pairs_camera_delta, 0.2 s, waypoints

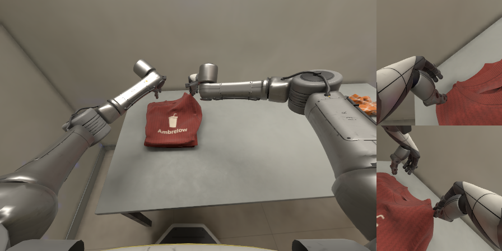R 24 -186 801, -5 53 85, -29 -82 49, 0, tips 17 44 135, 24 56 136, 6 49 133, -11 52 131. L -186 -197 868, 0 67 74, 2 74 -67, 43, tips 14 -21 134, 25 -80 136, 6 -80 136, -11 -80 132. Base. Head 0 49. Camera 1445, 0 -66 -75

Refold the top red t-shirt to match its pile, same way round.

R: position x=+0 y=-2 z=-13 rotation rx=-0.5 ry=+0.8 rz=+1.0 thumb thumb_x=+4 thumb_y=+29 thumb_z=-12 index index_x=-3 index_y=-19 index_z=-8 middle middle_x=+0 middle_y=-3 middle_z=-1 | L: position x=-2 y=-4 z=-5 rotation rx=-0.5 ry=+0.0 rz=+0.0 grip=+1 thumb thumb_x=+0 thumb_y=+0 thumb_z=+0 index index_x=+0 index_y=+0 index_z=+0 middle middle_x=+0 middle_y=+0 middle_z=+0 ring ring_x=+0 ring_y=+0 ring_z=+0 | base forward=+0 left=+0 turn_left=+0.0 | head pan=+0.1 tilt=+0.0
